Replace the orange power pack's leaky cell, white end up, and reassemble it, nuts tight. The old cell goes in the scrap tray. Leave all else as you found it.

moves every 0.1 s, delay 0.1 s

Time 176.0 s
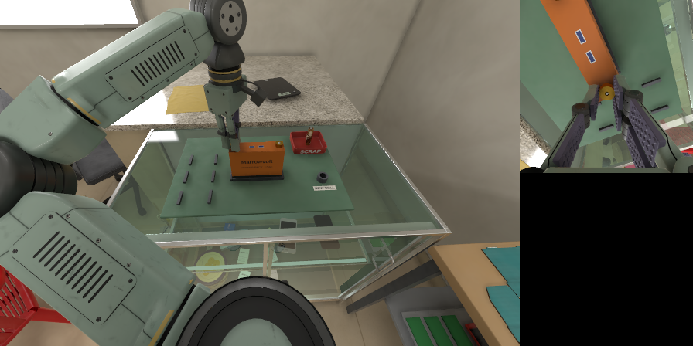C547 R479575348500600500454500411018e422544285 E497547

R500500500500558500500e500501501
R500500500500557500500e500501501
R500500500500556500500e500500500
R500500500500557500500e500503502
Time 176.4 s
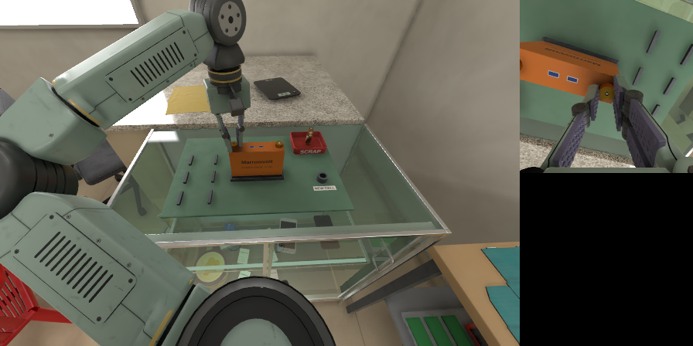C547 R479575348500600500403500474018e422545286 E497547

R499500500500557500500
R499500500500553500500e500506504
R500500500500535500500e501496498
R500500500
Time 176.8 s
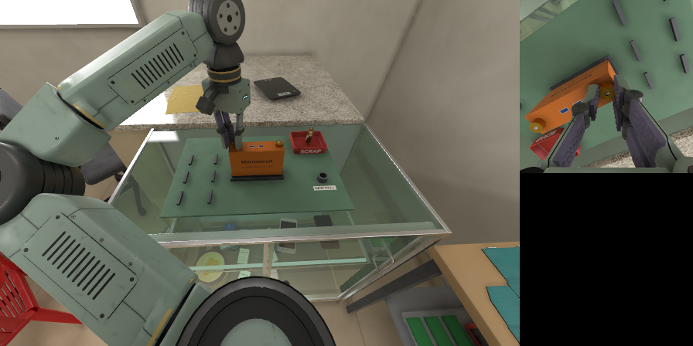C547 R479575348500600500413500550018e421547287 E497547

hold
hold
R500500500500477500509
R500500500500454500500
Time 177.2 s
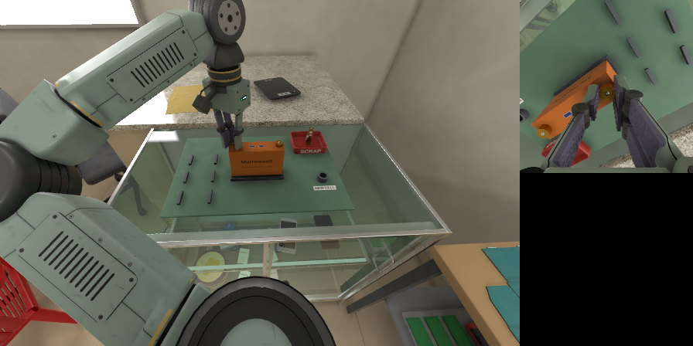C547 R479575348500600500414500551018e421546286 E497547

R500500500500443501500e505473484
R500499500500442500500
R500499500500443500500e503487491
R500500500500443500500e500498498
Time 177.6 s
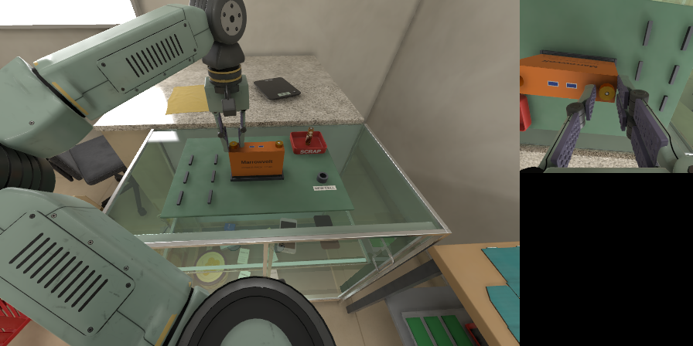C547 R479575348500600500404500472027e423537281 E497547

R500501501500444500500e500500500
R500500500500444500500e500500500
R500500500500444500500e499501500
R500500500500443500500e500500500
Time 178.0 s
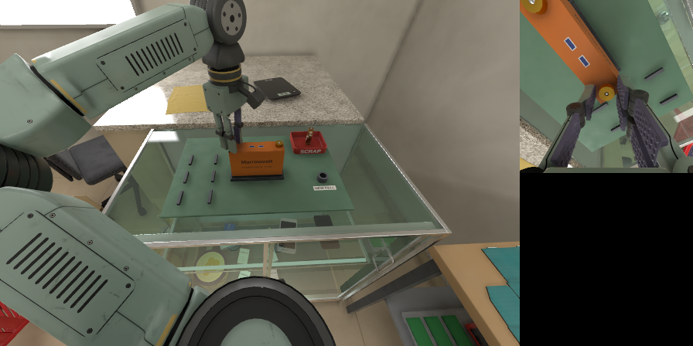C547 R479575348500600500455500411027e424536280 E497547

R500500500500443500500e500500500
R500500500500443500500e500500500
R500500500500443500500e500500500
R500500500500444500500e500500500
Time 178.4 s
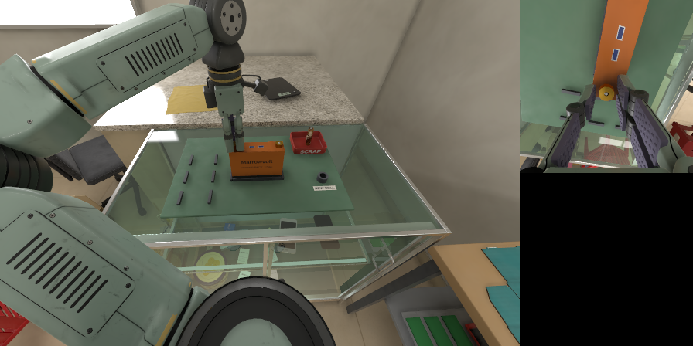C547 R479575348500600500536500407027e424536280 E497547

R500500500500443500500e500500500
R500500500500443500500e500500499
R500500500500443500500e500500500
R500499500500443500500e500500500
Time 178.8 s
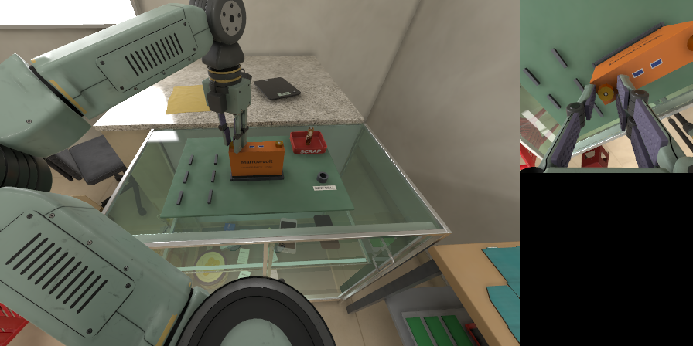C547 R479575348500600500593500463027e424536280 E497547

R500500500500443500500e500500500
R500500500500443500500e500501500
R500500500500443500500e499503502
R500500500500443500500e500500500
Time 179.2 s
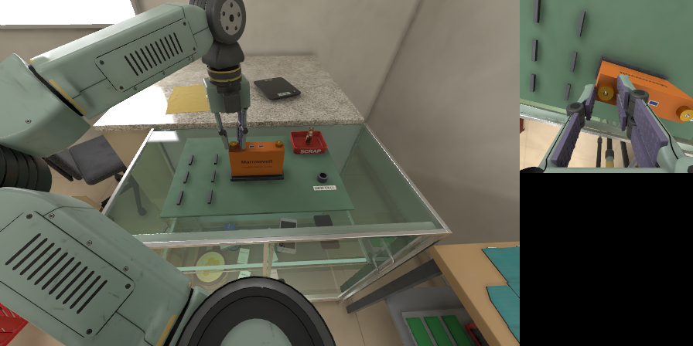C547 R479574348500600500589500545027e424536280 E497547

R500500500500444500500e500498499
R500500500500444500500e499502501
R500500500500442500500e500500500
R500501500499442500488e501498499
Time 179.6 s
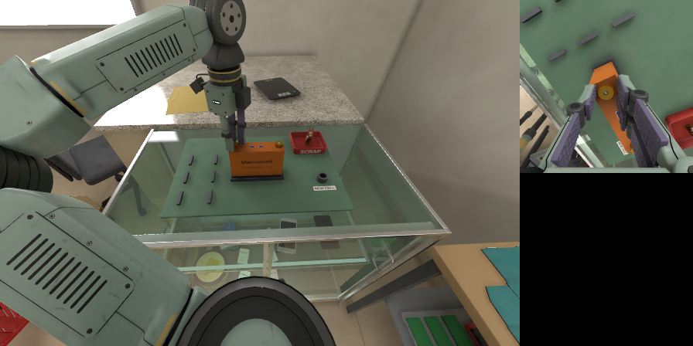C547 R479575348500600500528499596027e423536280 E497547

R500500500499442500500
R500500500500450500500e506483490
R500499499500488500500
R500500500500531500500
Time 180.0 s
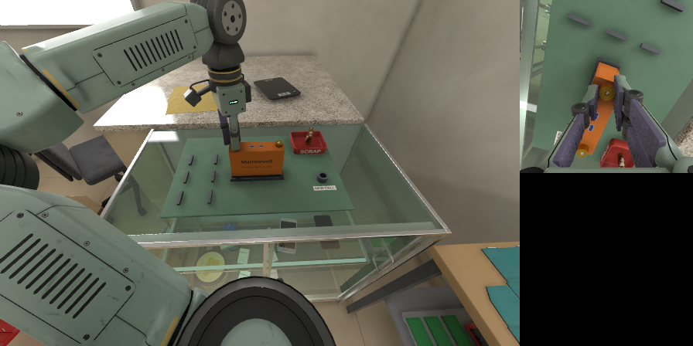C547 R479575348500600500457500590018e425532278 E497547

R500500501500553500500
R500500500500557500500
R500500500500558500500e494528517
R500500500500556499500e497516509
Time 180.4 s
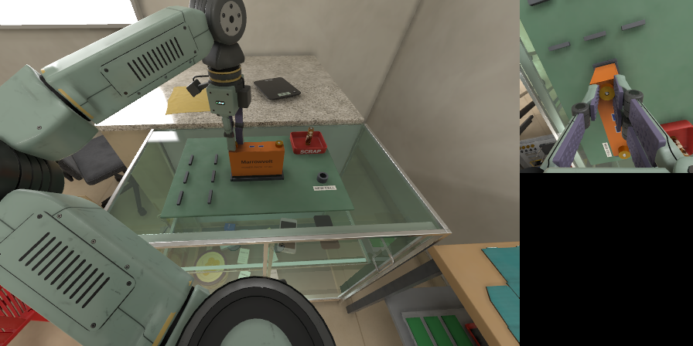C547 R479575348500600500530500596018e423540283 E497547

R501500500500556499500e499507504
R501500500500558500500e500502502
R501500500500558500500e500500501
R501500500500557500500e500502501
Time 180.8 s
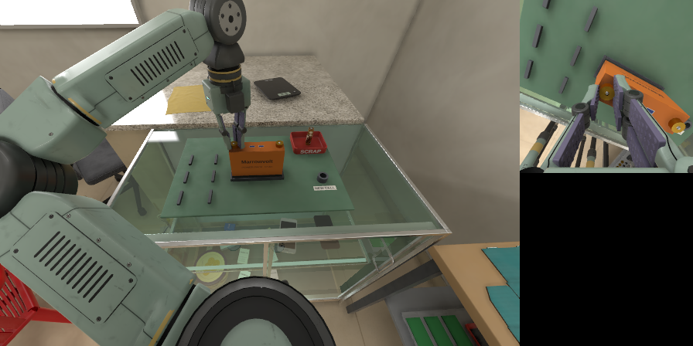C547 R479575348500600500591500542018e422544286 E497547

R501500500500556500500e500500499
R501500500500556500500e500501501
R501500500500557500500e499501500
R501500500500557499500e500496497
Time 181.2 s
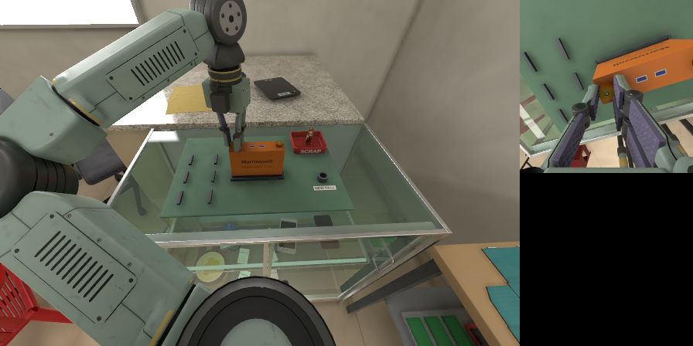C547 R479575348499600500593501463018e422545286 E497547

R501500500499558499500e500498498
R501500499500558500500e500500500
R501500500500558500500e500500500
R500500500500556500500e500502501
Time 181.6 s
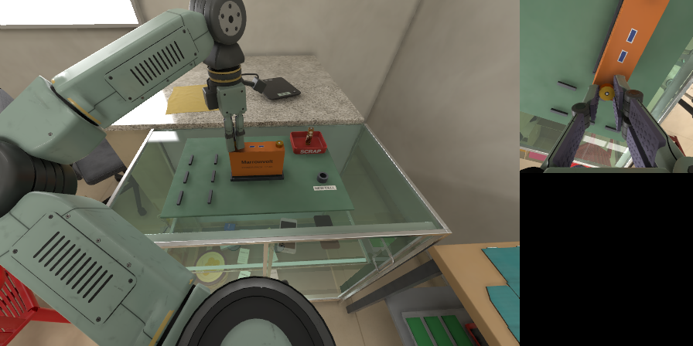C547 R479575348500600500525500403018e422544285 E497547

R500500500500557500500e500500500
R500500500500557500500e500502502
R500500500500557500500e500501501
R500500500500557500500e500499499
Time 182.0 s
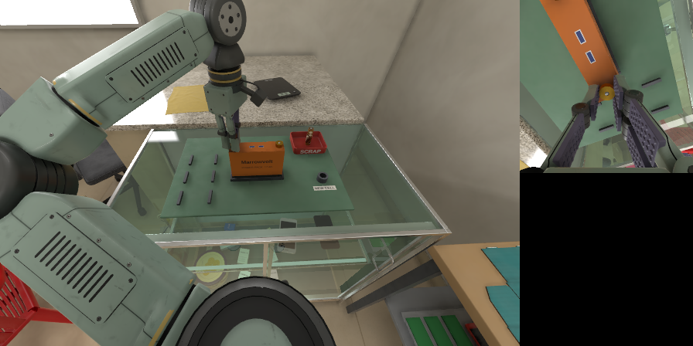C547 R479575348500600500454500411018e422545286 E497547

R500500500500557500500e500498498
R500500500500556500500e500498499
R500500500500557500500e500498499
R500500500500558500500e500502501
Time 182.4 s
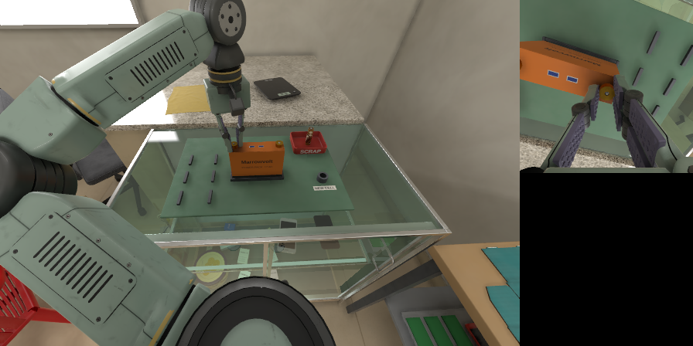C547 R479575348500600500403500475018e422545285 E497547

R499500500500556500500
R499500500500554500500e499514509
R500500500500534500500
R500500500500512500500
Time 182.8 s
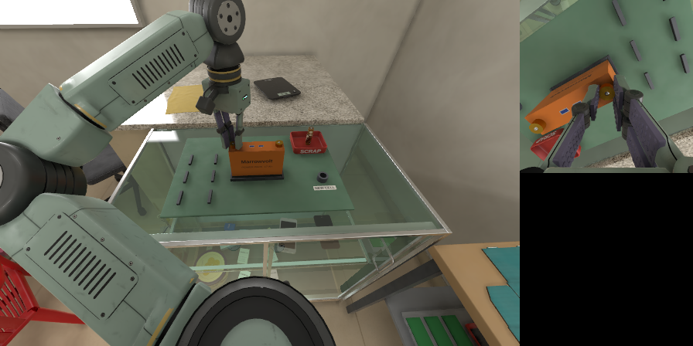C547 R479575348500600500413500550018e421548287 E497547

hold
hold
R500500500500477500509e501487492
R500500500500454500500
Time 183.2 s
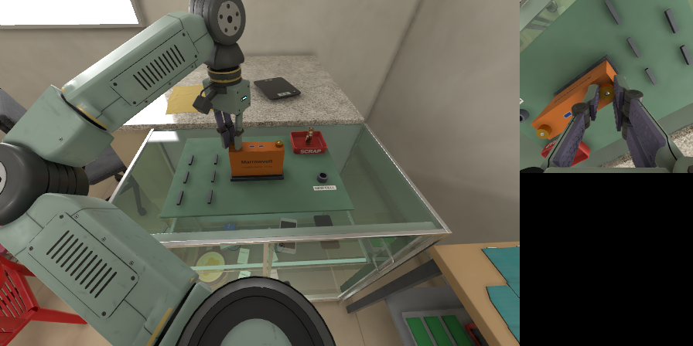C547 R479575348500600500414501551018e421549288 E497547

R500499500500444501500
R500500500500443500500e505473483
R500500500501443500500e504481487
R499499500501444500500e502491493
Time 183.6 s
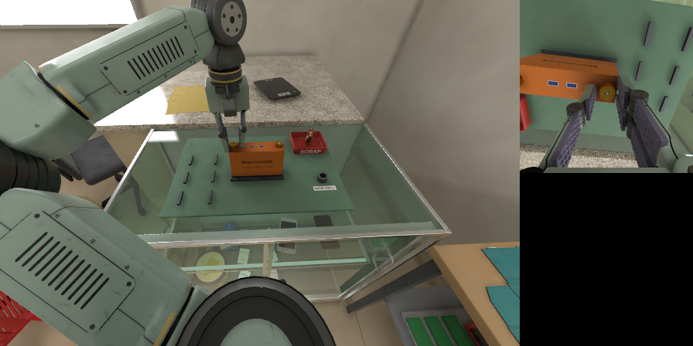C547 R479575348500600500404500473027e423539282 E497547

R500500500500443500500e501498499
R500500500500443500500e499502501
R500500500500443500500e500499499
R500500500500444500500e500499499
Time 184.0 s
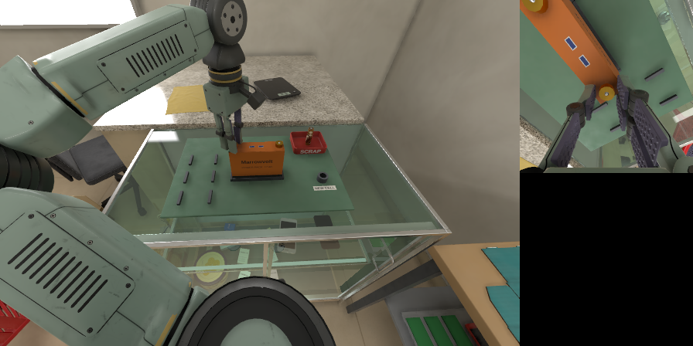C547 R479575348500600500455500411027e424536281 E497547

R500500500500443500500e499502501
R500500500500443500500e500500499
R500500500500442500500e500500499
R500500500500442500500e499502501
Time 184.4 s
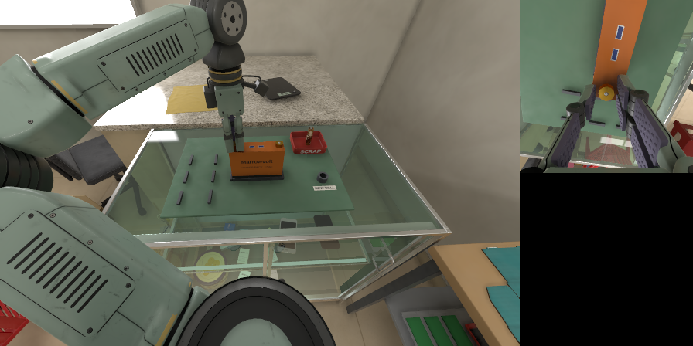C547 R479575348500600500536500407027e424536280 E497547

R500500500500444500500e500499499
R500500500500444500500e500499499
R500500500500443500500e499502500
R500500500500442500500e500499499
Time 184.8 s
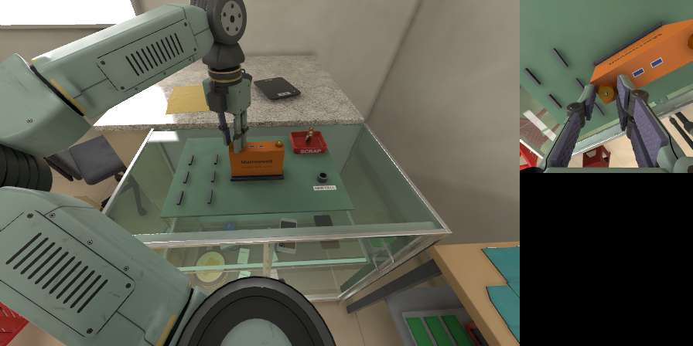C547 R479575348500600500597500474027e424536281 E497547

R500500500500444500500e500499499
R500499500500442500500e499502501
R500500500500443500500e500499499
R500500500500442500500e500499499
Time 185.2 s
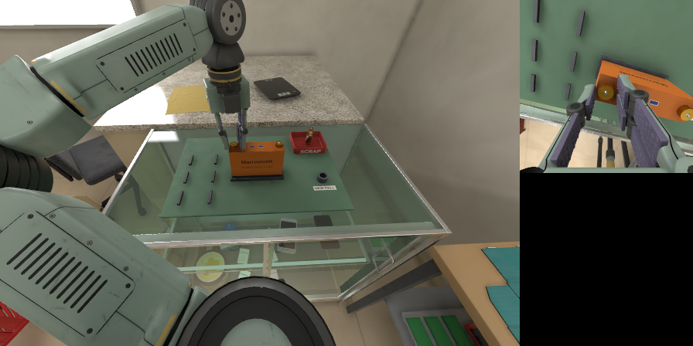C547 R479575348500600500585500553027e424536280 E497547

R500500500500443500500e499502501
R500500500500443500500e500500500
R500501500500443500500e501499500
R500500500500443500488e502496498
